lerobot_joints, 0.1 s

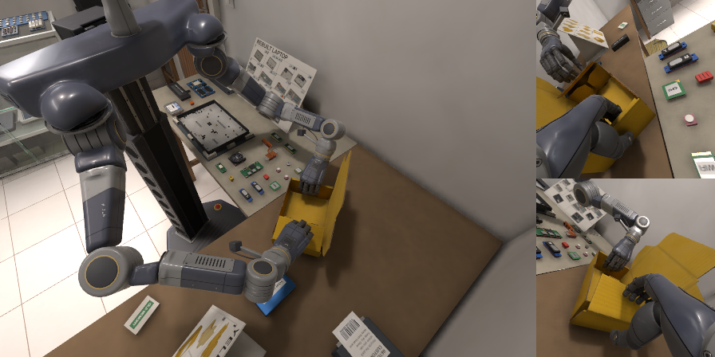R joints 39 65 -87 63 125 -63 -83, 535 -77 102, 1 37 -93, 5 93 37, 60, tips 15 9 124, 22 85 125, 4 84 125, -13 85 122, -28 87 109. L joints 43 43 -59 73 72 -90 -79, 478 168 38, 0 0 -100, 6 100 0, 3, tips 16 -41 122, 21 -61 125, 4 -58 124, -13 -54 120, -27 -61 109. Torso joints 602. Base. Camera 648 -389 805, -32 53 -78, 87 50 -2
{"right_j1.pos": 39.5, "right_j2.pos": 64.6, "right_j3.pos": -86.9, "right_j4.pos": 62.5, "right_j5.pos": 124.9, "right_j6.pos": -62.5, "right_j7.pos": -83.1, "right_grip.pos": 63, "right_thumb_x.pos": 15.0, "right_thumb_y.pos": 9.4, "right_thumb_z.pos": 124.2, "right_index_x.pos": 21.5, "right_index_y.pos": 84.6, "right_index_z.pos": 124.9, "right_middle_x.pos": 4.0, "right_middle_y.pos": 84.3, "right_middle_z.pos": 125.3, "right_ring_x.pos": -12.9, "right_ring_y.pos": 85.1, "right_ring_z.pos": 122.0, "right_little_x.pos": -27.9, "right_little_y.pos": 87.1, "right_little_z.pos": 108.8, "left_j1.pos": 43.0, "left_j2.pos": 42.5, "left_j3.pos": -58.8, "left_j4.pos": 72.7, "left_j5.pos": 72.3, "left_j6.pos": -90.0, "left_j7.pos": -78.8, "left_grip.pos": 3, "left_thumb_x.pos": 16.0, "left_thumb_y.pos": -41.1, "left_thumb_z.pos": 121.7, "left_index_x.pos": 20.6, "left_index_y.pos": -61.3, "left_index_z.pos": 125.0, "left_middle_x.pos": 3.7, "left_middle_y.pos": -57.6, "left_middle_z.pos": 123.7, "left_ring_x.pos": -12.7, "left_ring_y.pos": -54.0, "left_ring_z.pos": 120.5, "left_little_x.pos": -27.5, "left_little_y.pos": -61.3, "left_little_z.pos": 108.6, "t1.pos": 601.7, "forward.pos": 0.0, "left.pos": 0.0, "turn_left.pos": 0.0}

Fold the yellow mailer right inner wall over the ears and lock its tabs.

{"right_j1.pos": 35.4, "right_j2.pos": 63.8, "right_j3.pos": -85.5, "right_j4.pos": 58.1, "right_j5.pos": 126.8, "right_j6.pos": -65.5, "right_j7.pos": -87.4, "right_grip.pos": 62, "right_thumb_x.pos": 15.1, "right_thumb_y.pos": 9.6, "right_thumb_z.pos": 124.2, "right_index_x.pos": 21.0, "right_index_y.pos": 85.0, "right_index_z.pos": 124.9, "right_middle_x.pos": 4.0, "right_middle_y.pos": 84.1, "right_middle_z.pos": 125.3, "right_ring_x.pos": -12.9, "right_ring_y.pos": 84.1, "right_ring_z.pos": 122.0, "right_little_x.pos": -27.7, "right_little_y.pos": 86.6, "right_little_z.pos": 108.8, "left_j1.pos": 42.7, "left_j2.pos": 42.7, "left_j3.pos": -58.8, "left_j4.pos": 72.0, "left_j5.pos": 72.3, "left_j6.pos": -89.8, "left_j7.pos": -79.3, "left_grip.pos": 0, "left_thumb_x.pos": 7.6, "left_thumb_y.pos": -61.9, "left_thumb_z.pos": 110.7, "left_index_x.pos": 20.0, "left_index_y.pos": -43.1, "left_index_z.pos": 118.0, "left_middle_x.pos": 4.0, "left_middle_y.pos": -53.5, "left_middle_z.pos": 122.2, "left_ring_x.pos": -12.6, "left_ring_y.pos": -53.4, "left_ring_z.pos": 120.3, "left_little_x.pos": -27.4, "left_little_y.pos": -61.5, "left_little_z.pos": 109.4, "t1.pos": 601.6, "forward.pos": 0.0, "left.pos": 0.0, "turn_left.pos": 0.0}
